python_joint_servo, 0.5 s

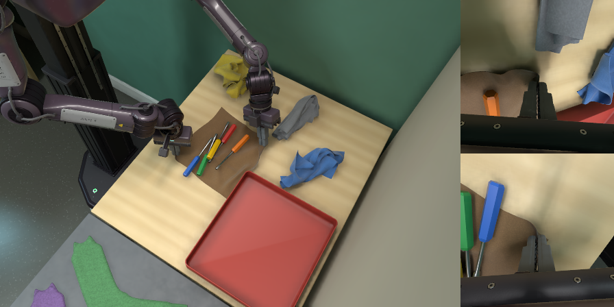R joints -1 11 -38 81 -26 -71 -54, 335 -50 818, 0 0 -100, -89 -46 0, 2. L joints 19 13 -25 54 -33 -33 -46, 554 126 828, 35 -31 -88, 92 -6 39, 2. Torso joints 947. Base. Camera 799 -510 1957, -24 42 -88, 85 53 2
right.servo_j([-0.015, 0.194, -0.662, 1.414, -0.460, -1.245, -0.938])
right.gripper.move(0.002)
left.servo_j([0.325, 0.233, -0.430, 0.951, -0.569, -0.571, -0.807])
left.gripper.move(0.002)
torso.move(0.947)
base.move(0.000, 0.000, 0.000)

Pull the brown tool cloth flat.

right.servo_j([-0.034, 0.243, -0.650, 1.450, -0.528, -1.225, -0.989])
right.gripper.move(0.000)
left.servo_j([0.267, 0.242, -0.421, 1.023, -0.563, -0.603, -0.764])
left.gripper.move(0.000)
